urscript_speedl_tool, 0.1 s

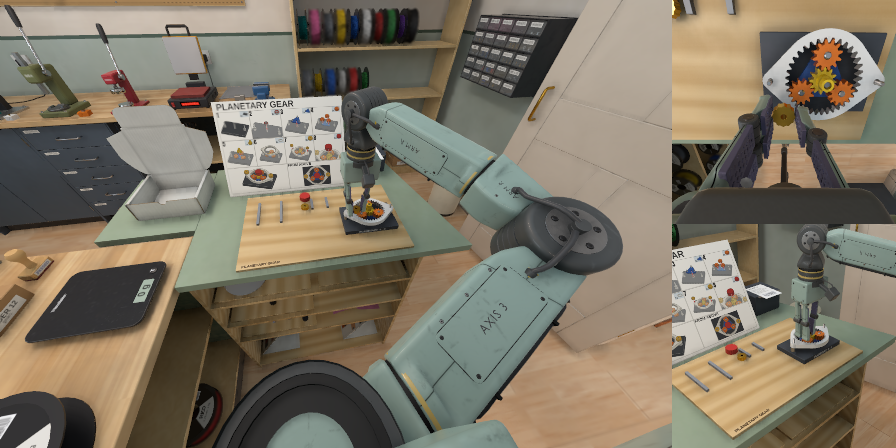R 55 394 468, 0 100 0, 99 0 17, 25. Camera 491, 0 70 71, 100 0 0

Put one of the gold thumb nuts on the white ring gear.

speedl(in_tool([0.074, -0.041, 0.005, 0.00, 0.00, 0.00]), a=5)
rq_move(217)
